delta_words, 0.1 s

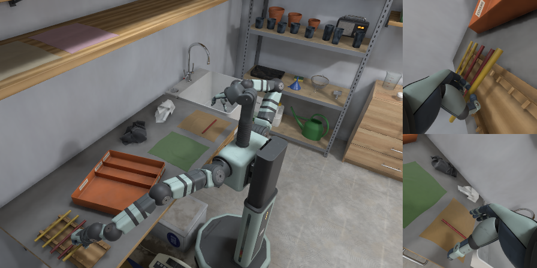R 136 934 1443, -1 100 0, -77 -1 64, 81, tips 13 -10 103, 18 89 104, 3 90 105, -11 90 102. L -481 1142 648, -19 97 -13, 85 9 -52, 2, tips 15 -27 90, 15 -47 92, 6 -37 55, -8 -35 49. Base. Camera 2039, 2 62 78, 100 -3 0

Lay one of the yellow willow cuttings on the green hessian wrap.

R tipaway 0 L up 7 away 2 close 2t501497499i500504498m500500500r500500500 B500500500
